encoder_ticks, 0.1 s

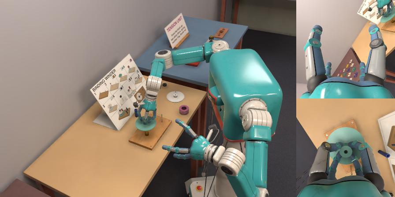R joints 81 25 -63 92 -112 86 2, 494 5 129, 28 17 -94, -19 -95 -23, 23, tips 0 -17 123, 18 0 123, 0 19 123, -18 0 123. L joints 14 53 50 120 -74 78 -118, 382 416 396, 74 -67 -9, -67 -70 -25, 126, tips 0 73 123, 73 0 123, 0 -73 123, -73 0 123. Torso joints 444. Base. Camera 481 1189 1216, -1 -78 -62, -100 7 -7
2966,2338,1337,3093,776,3027,2075,23,0,-17,123,18,0,123,0,19,123,-18,0,123,2212,2653,2614,3410,1205,2934,709,126,0,73,123,73,0,123,0,-73,123,-73,0,123,444,0,0,2048

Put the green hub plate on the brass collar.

2963,2333,1333,3087,777,3025,2073,8,0,-7,118,0,1,115,-1,2,115,0,1,115,2212,2653,2614,3410,1205,2934,709,126,0,73,123,73,0,123,0,-73,123,-73,0,123,444,0,0,2048
